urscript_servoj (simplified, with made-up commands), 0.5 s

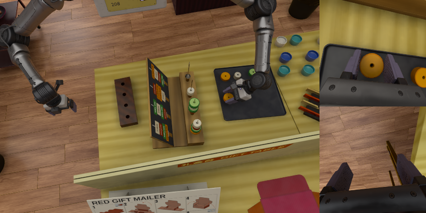R joints 5 61 -24 112 57 -86 31, 376 -414 88, 0 0 -100, 0 100 0, 94. L joints 28 62 -53 80 113 -66 80, 429 395 49, -5 -66 -75, -100 8 0, 48. Torso joints 432. Base. Camera 877 36 1047, -41 1 -91, 15 99 -5
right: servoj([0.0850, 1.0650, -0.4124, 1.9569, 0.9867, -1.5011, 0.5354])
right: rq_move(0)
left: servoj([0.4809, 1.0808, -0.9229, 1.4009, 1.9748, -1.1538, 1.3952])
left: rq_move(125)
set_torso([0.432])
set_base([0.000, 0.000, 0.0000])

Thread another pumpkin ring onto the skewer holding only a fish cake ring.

right: servoj([0.0853, 1.0619, -0.4146, 1.9535, 0.9833, -1.4992, 0.5342])
left: servoj([0.5548, 1.2036, -0.9177, 1.7399, 1.9529, -1.1226, 1.6880])
left: rq_move(139)
set_torso([0.434])
set_base([0.000, 0.000, -0.0002])
